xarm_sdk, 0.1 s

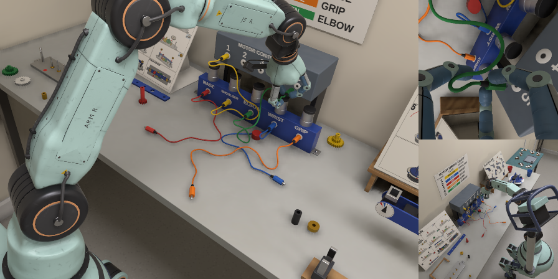R 582 -156 185, 43 -1 -91, 90 -1 43, 21, tips 0 -29 138, 12 2 138, -13 3 137. Base. Camera -253 -500 729, 63 44 -64, 62 -78 8
arm.set_servo_cartesian([581.7, -156.1, 184.5, 154.8, 0.5, 89.0])
arm.set_gripper_position(126)
arm.move_thumb(0.0, -29.4, 138.4)
arm.move_index(12.2, 1.9, 137.8)
arm.move_middle(-13.3, 3.3, 137.3)
base.move(0.0, 0.0, 0.0)

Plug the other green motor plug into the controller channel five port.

arm.set_servo_cartesian([596.4, -155.2, 182.5, 155.1, 0.0, 88.5])
arm.set_gripper_position(36)
arm.move_thumb(0.0, -28.6, 137.7)
arm.move_index(2.2, 1.4, 132.4)
arm.move_middle(-4.3, 2.0, 132.5)
